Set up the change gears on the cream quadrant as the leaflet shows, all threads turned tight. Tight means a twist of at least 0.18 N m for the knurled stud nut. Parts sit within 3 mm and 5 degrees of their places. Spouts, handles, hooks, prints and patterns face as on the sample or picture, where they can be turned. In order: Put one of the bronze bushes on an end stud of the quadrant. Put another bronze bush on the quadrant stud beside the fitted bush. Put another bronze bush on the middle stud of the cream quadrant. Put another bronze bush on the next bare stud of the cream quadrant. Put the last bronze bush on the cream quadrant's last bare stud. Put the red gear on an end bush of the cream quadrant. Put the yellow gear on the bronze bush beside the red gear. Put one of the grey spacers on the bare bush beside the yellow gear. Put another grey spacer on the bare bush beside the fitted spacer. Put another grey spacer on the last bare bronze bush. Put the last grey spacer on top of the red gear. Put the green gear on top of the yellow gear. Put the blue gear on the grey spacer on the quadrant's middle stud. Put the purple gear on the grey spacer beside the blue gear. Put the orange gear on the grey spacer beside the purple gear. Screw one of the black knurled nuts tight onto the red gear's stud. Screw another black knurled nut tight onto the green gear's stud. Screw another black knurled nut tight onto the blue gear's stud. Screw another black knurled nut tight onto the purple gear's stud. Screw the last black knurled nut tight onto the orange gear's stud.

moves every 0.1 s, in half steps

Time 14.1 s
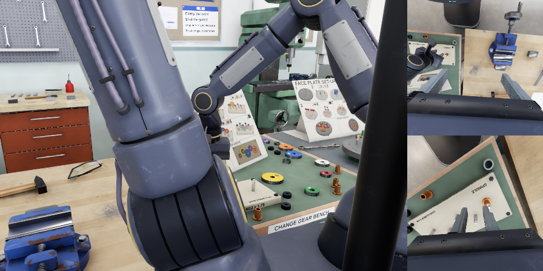C517 R506589439499600501400499498031e560476420 L461508407500600500410500456110e470462330

R601514481
R601518481498504499500
R594520483
R590522484501504498500
R573522486
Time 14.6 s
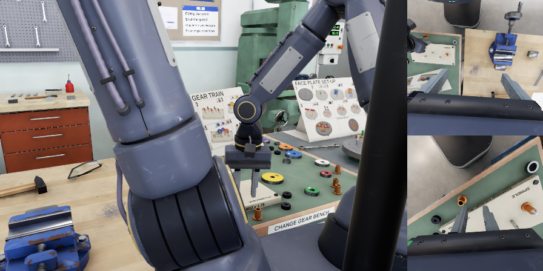C517 R531594435500600500400500501031e574471418 L461508407500600500410500456110e470463331

R548522491500504500500
R528516496
hold
R502500499
hold
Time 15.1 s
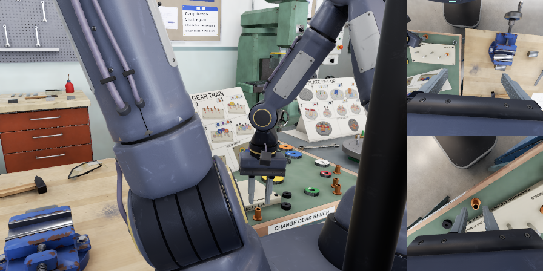C517 R538597434500600500400500502031e576471419 L461508407500600500410500456110e470462331

hold
hold
hold
R501500498
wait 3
R500512500
R500526500
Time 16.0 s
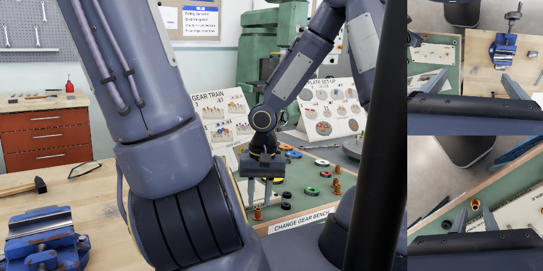C517 R538599434500600500400500502031e575472419 L461508407500600500410500456110e470462331

R500534500
R501536498500500500488
R501532498
R501522498
R501510498
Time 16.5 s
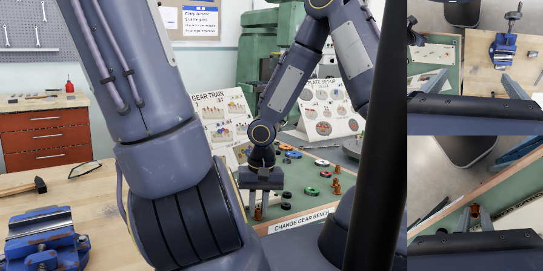C517 R537607434500600500400500502019e567476423 L461508407500600500410500456110e470462331

hold
hold
R502500499500500500481
hold
hold
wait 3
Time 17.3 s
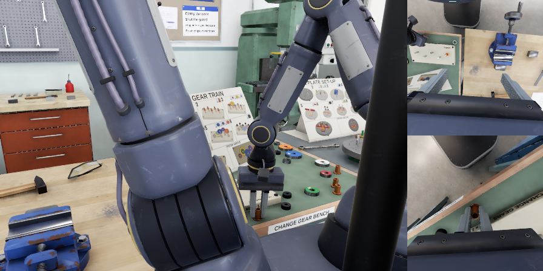C517 R537607434500600500400500502015e567476423 L461508407500600500410500456110e470462331

R500480500
R498460501500502500500
R483442508
R464436517500504500500
R442442529
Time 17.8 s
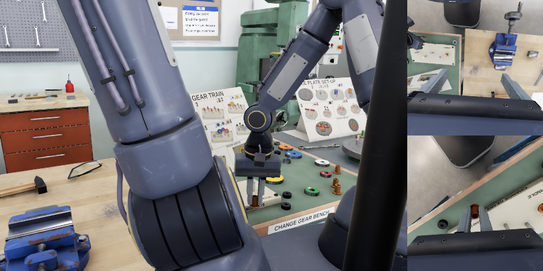C517 R534597436500600500400500504015e573472419 L461508407500600500410500456110e470462331

R424456539500504500500
R414470544
R412476545500504500500
R417484543e456530523
R427492537502504501500e458532523
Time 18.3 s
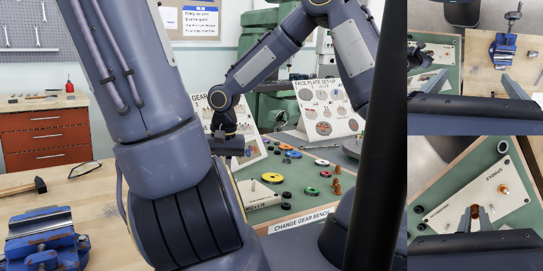C517 R512589447501600500400501507015e564477423 L461508407500600500410500456110e470463331

R446504528
R468512516501504502500
R488510505
hold
hold
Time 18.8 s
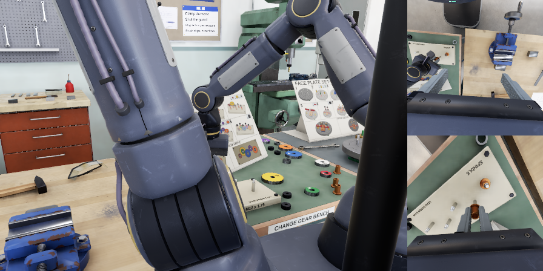C517 R504590451500600500400500510015e559481425 L461508407500600500410500456110e470462330

hold
hold
R500502500
R500506500
R502512501
R502514499
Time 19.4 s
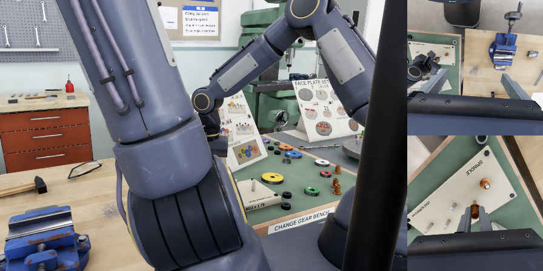C517 R504592452500600500400500510015e558482426 L461508407500600500410500456110e470462330

R502516499
R502516499
R502520499
R501524498
R501524498
